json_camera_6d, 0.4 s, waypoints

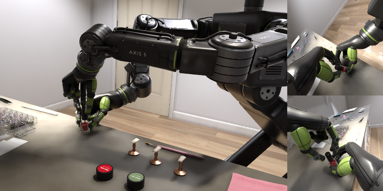R -170 80 736, -33 73 -60, -94 -19 29, 20, tips 15 28 124, 24 63 126, 6 62 125, -10 43 56, -22 42 51. L -170 36 719, -6 97 25, 61 23 -76, 24, tips 15 -27 124, 24 -66 126, 6 -66 125, -10 -39 64, -22 -40 57. Camera 314, 6 -96 -27
{"right": {"position": [-0.170, 0.080, 0.736], "rotation": [-0.101, -0.655, -0.749, -0.939, -0.186, 0.289], "gripper": 0.020, "thumb": [0.015, 0.028, 0.124], "index": [0.024, 0.063, 0.126], "middle": [0.006, 0.062, 0.125], "ring": [-0.010, 0.043, 0.056], "little": [-0.022, 0.042, 0.051]}, "left": {"position": [-0.170, 0.036, 0.719], "rotation": [0.792, -0.106, 0.602, 0.608, 0.230, -0.760], "gripper": 0.024, "thumb": [0.015, -0.027, 0.124], "index": [0.024, -0.066, 0.126], "middle": [0.006, -0.066, 0.125], "ring": [-0.010, -0.039, 0.064], "little": [-0.022, -0.040, 0.057]}}

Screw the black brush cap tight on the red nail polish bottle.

{"right": {"position": [-0.169, 0.083, 0.737], "rotation": [-0.103, -0.652, -0.751, -0.940, -0.183, 0.288], "gripper": 0.005, "thumb": [0.015, 0.043, 0.120], "index": [0.022, 0.054, 0.123], "middle": [0.006, 0.055, 0.123], "ring": [-0.010, 0.043, 0.056], "little": [-0.021, 0.042, 0.051]}, "left": {"position": [-0.169, 0.036, 0.720], "rotation": [0.260, -0.236, 0.936, 0.964, 0.124, -0.237], "gripper": 0.025, "thumb": [0.015, -0.027, 0.124], "index": [0.024, -0.066, 0.126], "middle": [0.006, -0.066, 0.126], "ring": [-0.010, -0.040, 0.066], "little": [-0.021, -0.039, 0.060]}}
